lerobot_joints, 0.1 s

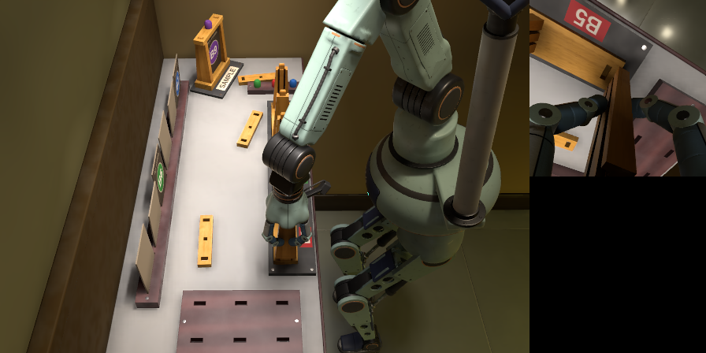R joints -41 17 120 -8 37 -42, 294 272 120, 0 1 -100, 1 100 1, 17, tips 0 -20 146, 12 8 144, -12 8 145. Torso joints 269. Base. Camera 336 952 1095, 0 -66 -75, -100 0 -1
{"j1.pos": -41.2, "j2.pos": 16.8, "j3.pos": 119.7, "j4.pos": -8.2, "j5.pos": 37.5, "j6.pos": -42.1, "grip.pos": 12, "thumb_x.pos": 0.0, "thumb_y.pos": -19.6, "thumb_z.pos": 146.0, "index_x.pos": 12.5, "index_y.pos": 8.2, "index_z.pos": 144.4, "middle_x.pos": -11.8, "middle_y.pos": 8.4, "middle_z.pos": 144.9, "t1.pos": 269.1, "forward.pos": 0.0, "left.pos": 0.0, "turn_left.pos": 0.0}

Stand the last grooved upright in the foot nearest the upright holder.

{"j1.pos": -39.9, "j2.pos": 16.7, "j3.pos": 121.2, "j4.pos": -8.7, "j5.pos": 36.3, "j6.pos": -42.8, "grip.pos": 1, "thumb_x.pos": 0.0, "thumb_y.pos": -13.4, "thumb_z.pos": 143.4, "index_x.pos": 13.0, "index_y.pos": 4.6, "index_z.pos": 143.7, "middle_x.pos": -11.5, "middle_y.pos": 5.4, "middle_z.pos": 144.4, "t1.pos": 269.1, "forward.pos": -0.2, "left.pos": 0.0, "turn_left.pos": 0.0}
